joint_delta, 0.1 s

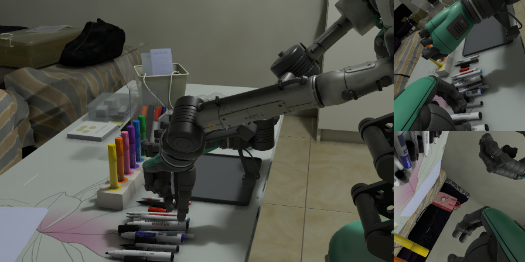R joints 73 -3 -88 76 -41 -69 11, 638 153 622, 90 -43 -12, 43 90 4, 26, tips 15 27 125, 24 67 125, 6 67 125, -10 40 66, -21 39 60. L joints 108 78 -103 95 122 -46 -65, 558 331 575, 1 0 -100, -45 89 -1, 24, tips 15 -27 125, 24 -66 126, 6 -66 126, -10 -40 66, -22 -39 59. Torso joints 36. Base. Camera 415 1120 1016, 13 -93 -35, -99 -14 0

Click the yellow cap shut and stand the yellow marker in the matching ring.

done
